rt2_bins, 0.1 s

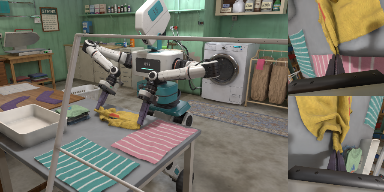R 447 -159 42, 61 -1 -79, 79 -1 61, 4. L 454 190 40, 50 -1 -87, -87 2 -50, 4. Base. Camera 1339 941 553, -74 -60 -30, -63 78 -1

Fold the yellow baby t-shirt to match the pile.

0 128 128 129 127 127 128 175 128 128 128 128 128 128 176 128 128 128
